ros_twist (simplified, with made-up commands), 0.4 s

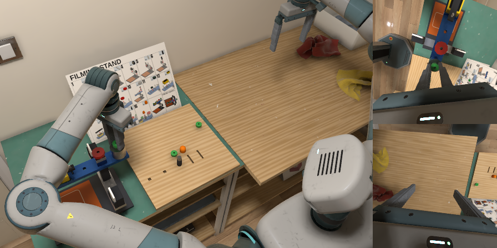R 683 -399 348, 0 0 -100, 0 100 0, 128. L 572 329 265, 0 0 -100, 86 51 0, 24. Camera -92 431 1123, 57 -30 -76, -44 -90 2

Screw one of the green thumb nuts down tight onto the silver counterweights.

right_twist: {linear: {x: 0.000, y: 0.000, z: 0.000}, angular: {x: 0.00, y: 0.00, z: 0.00}}
right_gripper: {position: 0.128}
left_twist: {linear: {x: -0.001, y: -0.001, z: 0.000}, angular: {x: -0.01, y: 0.00, z: -2.07}}
left_gripper: {position: 0.000}
